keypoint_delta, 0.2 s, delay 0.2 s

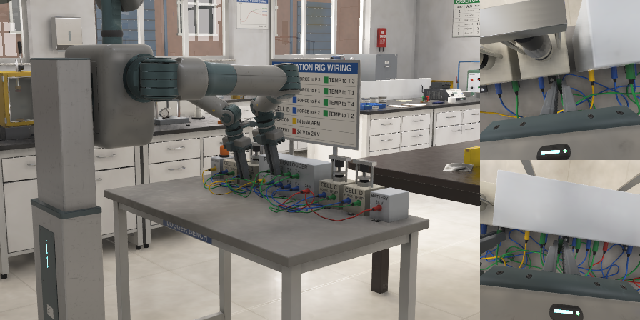R 130 445 2372, 20 97 15, 61 0 -79, 11. L 15 491 2516, 21 97 15, 62 -1 -79, 11. Base. Camera 542, 0 17 99, 100 1 0

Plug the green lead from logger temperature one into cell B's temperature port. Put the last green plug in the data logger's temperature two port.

R513499509510499492497499509 L512500511494499510507499492 B499500500
